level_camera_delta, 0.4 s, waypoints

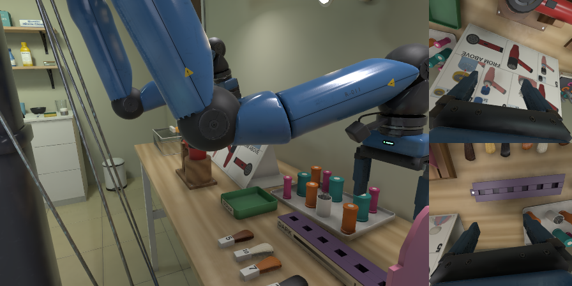R 302 229 431, 0 100 0, -47 0 88, 94. L 60 147 936, 27 96 12, -47 2 88, 94. Base. Camera 377, -1 26 97, 100 3 0

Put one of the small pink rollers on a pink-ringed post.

R498498500500500500500 L497499500500500500500 B529465470
